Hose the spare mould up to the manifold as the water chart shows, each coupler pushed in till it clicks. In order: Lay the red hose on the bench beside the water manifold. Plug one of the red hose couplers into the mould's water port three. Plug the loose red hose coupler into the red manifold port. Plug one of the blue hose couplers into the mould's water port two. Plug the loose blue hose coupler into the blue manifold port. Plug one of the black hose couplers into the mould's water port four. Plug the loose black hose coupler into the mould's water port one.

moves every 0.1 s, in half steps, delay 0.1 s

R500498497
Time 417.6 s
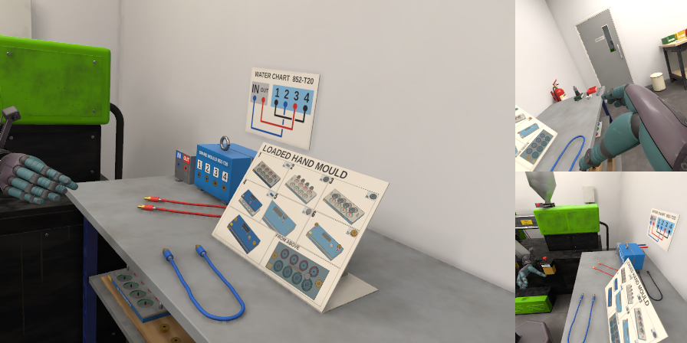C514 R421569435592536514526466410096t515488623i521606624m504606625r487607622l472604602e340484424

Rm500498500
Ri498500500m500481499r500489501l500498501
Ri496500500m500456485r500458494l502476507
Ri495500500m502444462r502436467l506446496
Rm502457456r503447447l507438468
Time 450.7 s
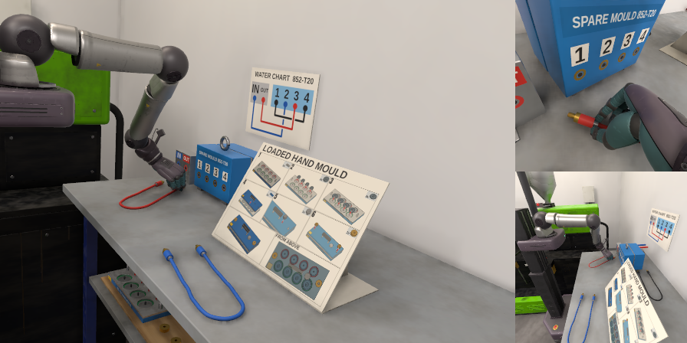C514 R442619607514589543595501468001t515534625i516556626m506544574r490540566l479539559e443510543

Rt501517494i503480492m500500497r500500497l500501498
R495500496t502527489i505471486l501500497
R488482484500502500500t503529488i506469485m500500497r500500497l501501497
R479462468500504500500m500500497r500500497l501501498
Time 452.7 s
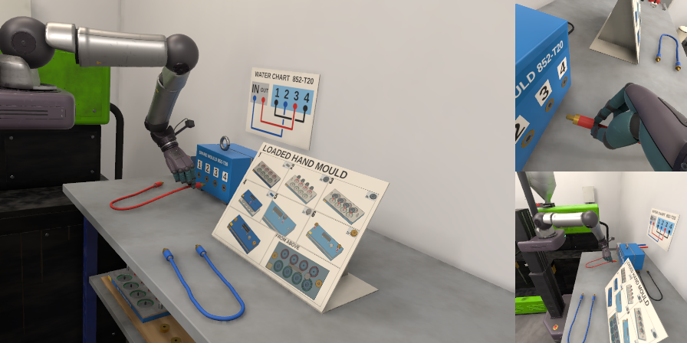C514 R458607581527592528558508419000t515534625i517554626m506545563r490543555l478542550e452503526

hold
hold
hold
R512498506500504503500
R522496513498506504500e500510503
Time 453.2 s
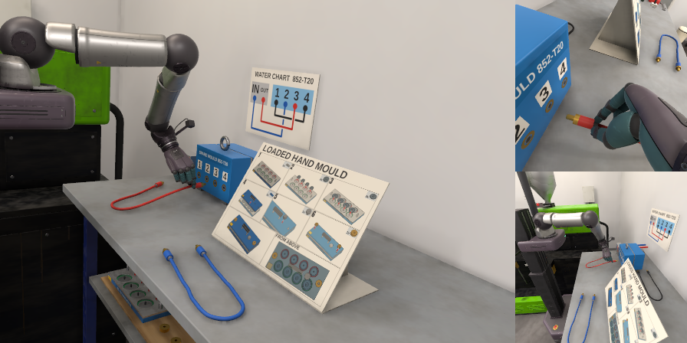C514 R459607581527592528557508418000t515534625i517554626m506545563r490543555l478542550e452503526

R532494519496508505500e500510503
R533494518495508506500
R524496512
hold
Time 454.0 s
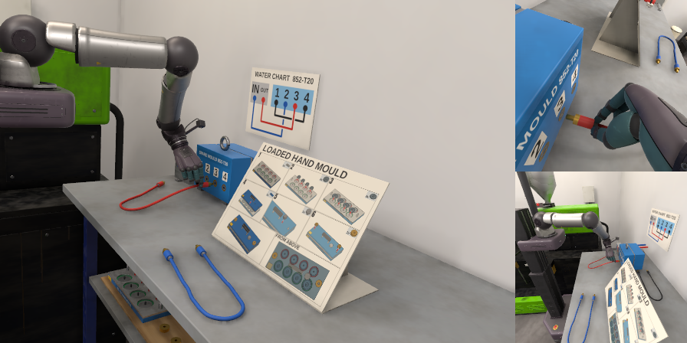C514 R464606585525594524553507416000t515534625i517554626m506545563r490543555l478542550e452504527

hold
hold
R506498501
R511498504
R516498508
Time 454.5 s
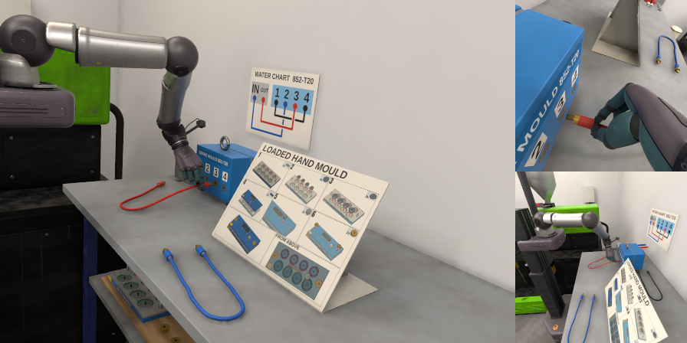C514 R465606585525594524553507416000t515534625i517554626m506545563r490543555l478542550e452504527

R514498509
R513498508500498500500
R509498506500492500500
R511496504502488499500t502517494i503482493
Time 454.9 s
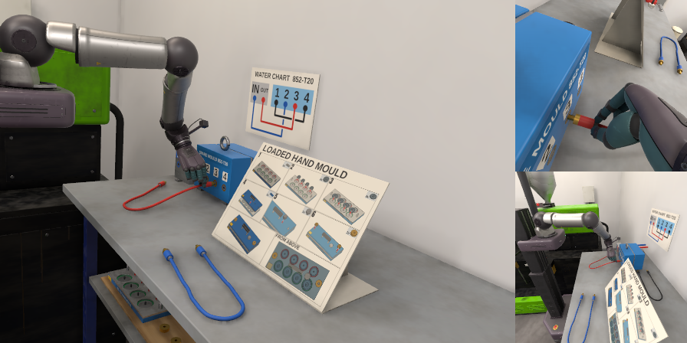C514 R467606586525594524554507416000t515534625i517554626m506545563r490543555l478542550e451504527

R512496506502484499500t502520493i503480491
Rt502522492i501476490
Rt500520493i496479491r500500501l500500501
Rt502518493i500479491m500499501
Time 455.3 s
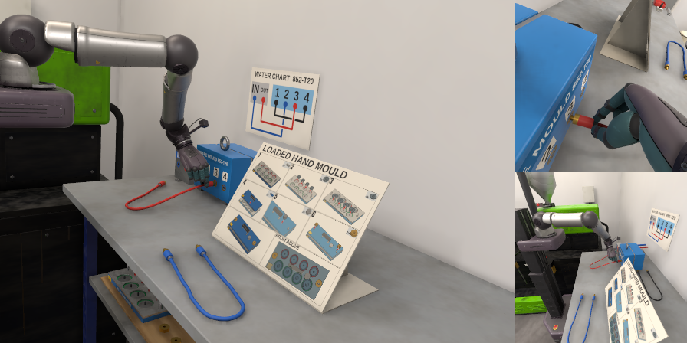C514 R468606587523594526559508420000t514535625i518554626m506545562r490543556l478542550e452503526

Rt503521493i502478491m500499502r500499502l501499502
Rt503522492i503477490
R502496503502498499500t504523492i503475489
Rt503524491i503474489m500500501
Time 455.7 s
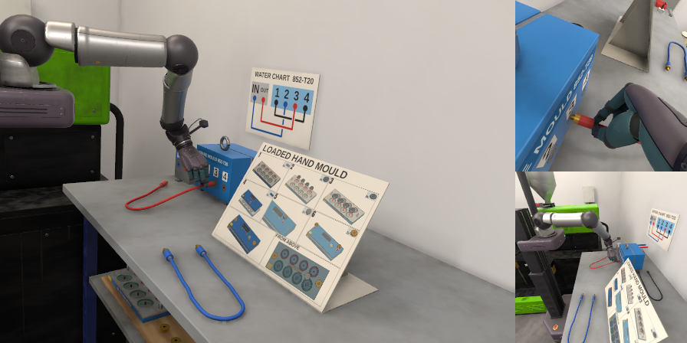C514 R468606587523594526560507420000t513535625i517554626m506544564r490542558l479541552e452503526

Rt504525490i504473488
Rt505526489i505472487
Rt505528489i506471487m500500499
R502498503t505529488i505470486r500501499l500501499
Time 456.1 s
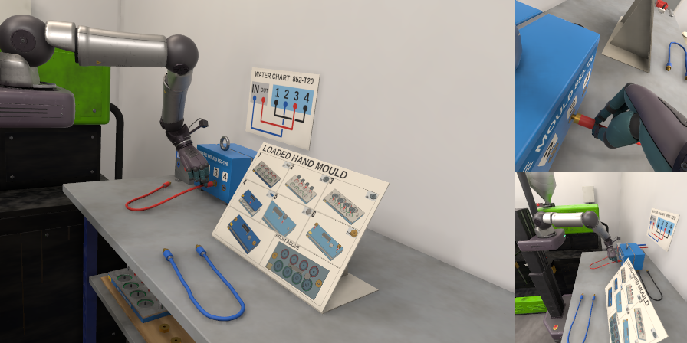C514 R468606587523594526560507420000t513535625i517554626m506544565r490542558l479541552e452503526

R505498506i506469485
R508498514t505531487i506469484
R514498522t506532486i507468483
R519498526t506533485i507467482l500499501
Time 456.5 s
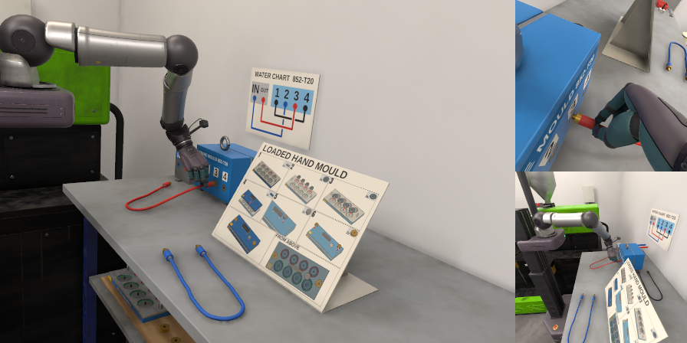C514 R468606587523594526560507420000t512536625i516554626m506544564r490543557l478542551e452503527

R524498529t506533485i507465481
R527496532t507533484i508463480
R528496534t507534483i508462479l501500500
R530496533t507535482i508461478
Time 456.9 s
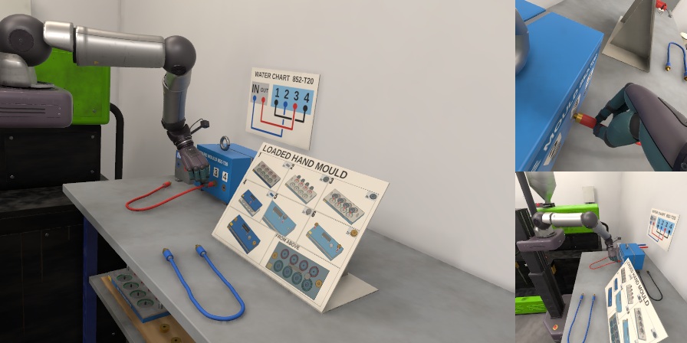C514 R468606588522594525559507420000t512537624i516555627m506544564r490543557l478541552e451504528

Rt508536482i509460477
Rt508536481i509459476l500501499
Rt508537480i509458475m500501499r500500499
hold
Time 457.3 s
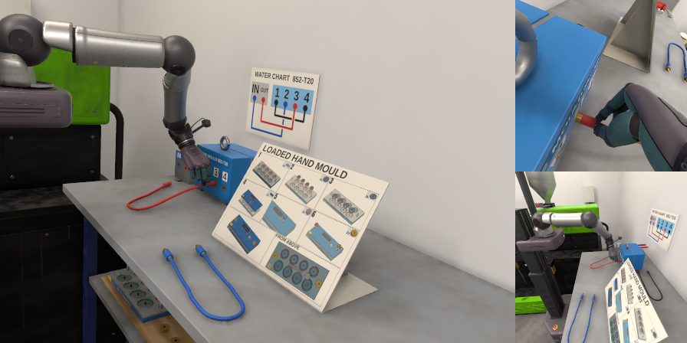C514 R469606589522594525559507420000t511538624i516556627m506545564r490543557l478542551e451504529

hold
hold
hold
hold
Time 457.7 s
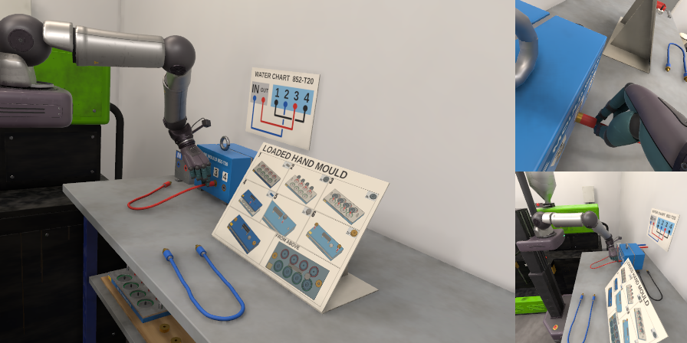C514 R469606589522594524559507420000t511539624i516556627m506545563r490543556l478542551e451504529

R515502516
R505500506
R499500498
R492498493
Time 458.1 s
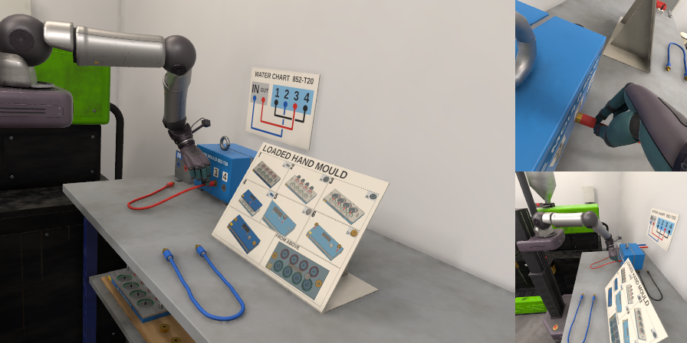C514 R469606589523594526559507420000t511538624i516556627m506545563r490543556l478542551e451503528

R492498493
hold
R496500498
R500500500
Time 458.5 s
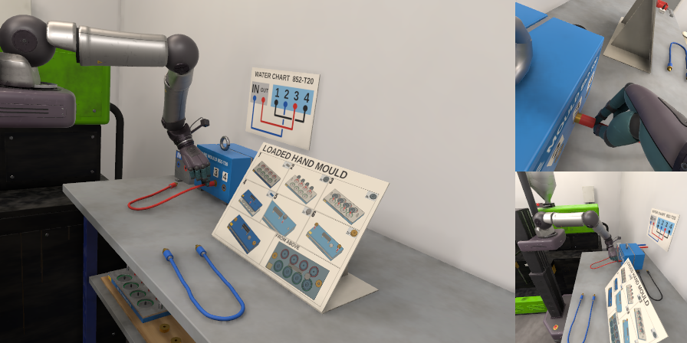C514 R469605588524593527560507420000t512538624i516556627m506545563r490543556l478542551e452503527

R501500502
hold
hold
hold
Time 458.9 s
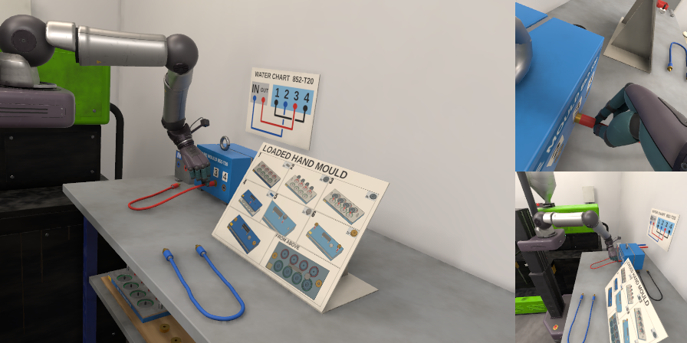C514 R469605588524593527560507420000t512538624i516556627m506545563r490543556l478542551e451503527

hold
hold
hold
hold
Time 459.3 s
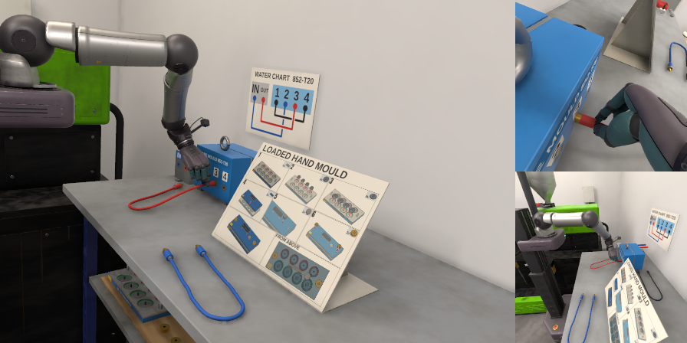C514 R469605588524593527560507420000t512538624i516556627m506545563r490543556l478542551e451503527

hold
hold
Ri509458475
hold
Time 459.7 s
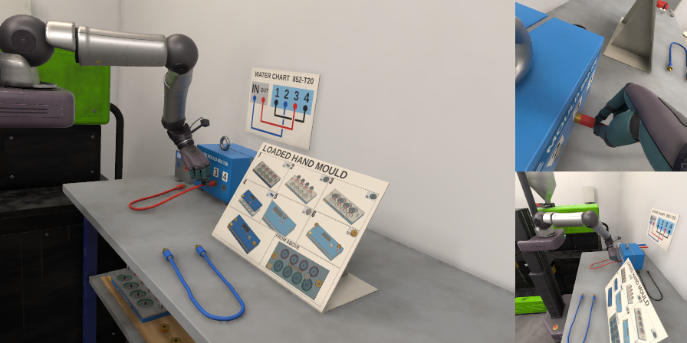C514 R469605588524593527560507420000t512538624i516556627m506545563r490543556l478542551e451503527

hold
hold
hold
hold
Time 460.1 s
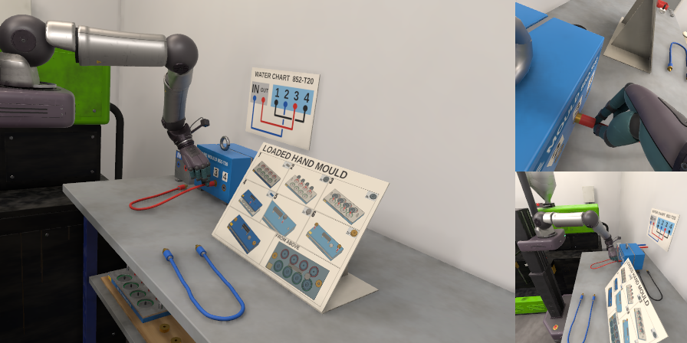C514 R469605588524593527560507420000t512538624i516556627m506545563r490543556l478542551e451503527

hold
hold
hold
hold
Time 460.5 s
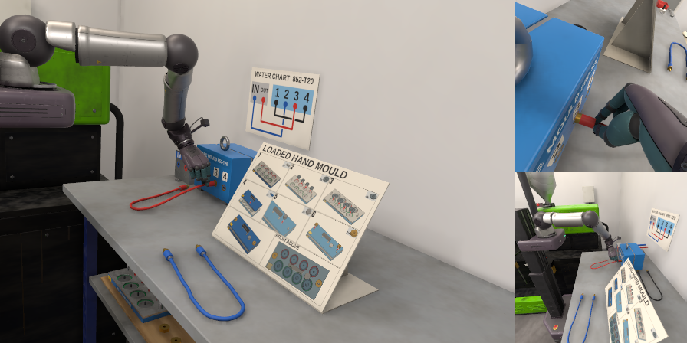C514 R469605588524593527560507420000t512538624i516556627m506545563r490543556l478542551e451503527

hold
hold
hold
hold
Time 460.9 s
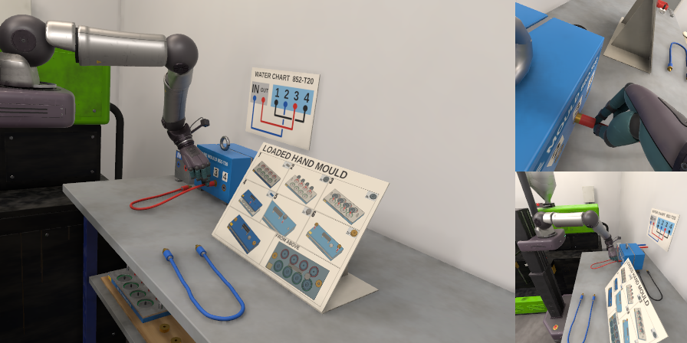C514 R469605588524593527560507420000t512538624i516556627m506545563r490543556l478542551e451503527

hold
hold
hold
hold
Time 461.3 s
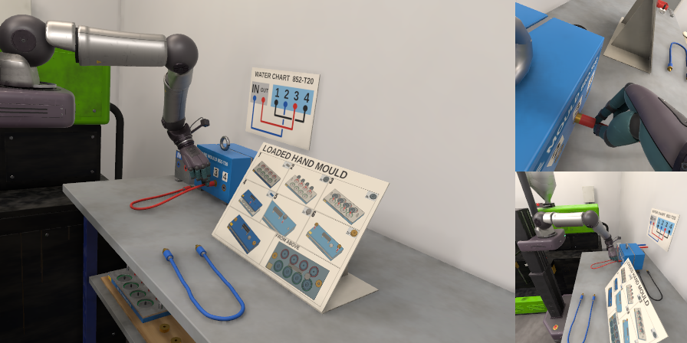C514 R469605588524593527560507420000t512538624i516556627m506545563r490543556l478542551e451503527

hold
Rt508536481i509458476
Rt507533484i508461479
Rt507529487i507465483
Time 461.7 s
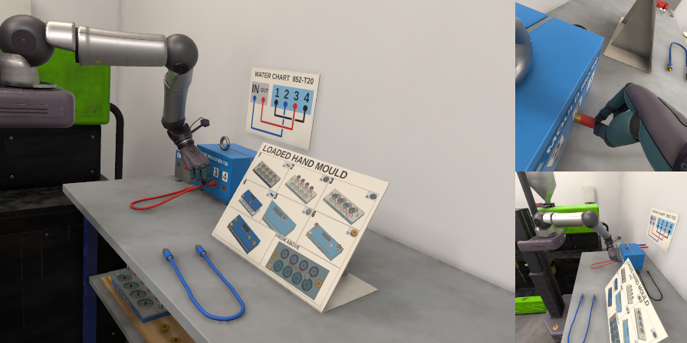C514 R469605588524593527560507420000t512538624i516555627m506545563r490543556l478542551e451503527

Rt506524490i506470486m500499501r500500501l501499501
Rt505519493i504476490m500499502r500499502
Rt504514496i503482494m500499503r500499503l501499502
Rt504509497i502487495m500499504r500499503l500499503
